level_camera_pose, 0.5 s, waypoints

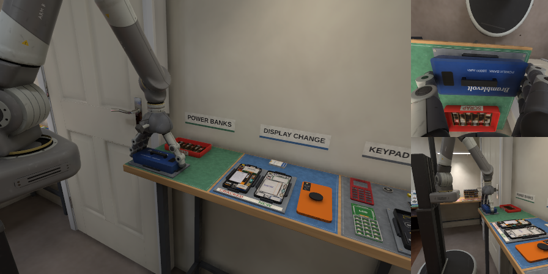R -165 372 783, 0 100 2, -88 -1 47, 152, tips 0 -103 170, 30 100 172, 0 100 172, -30 100 172. Base. Camera 406, 1 35 94, 100 -2 0
R459593446500600502412499547152t500500500i500500500m500500500r500500500 B500500500

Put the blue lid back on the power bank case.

R459593446499600502412498547152t500540514i500480508m500479508r500481507
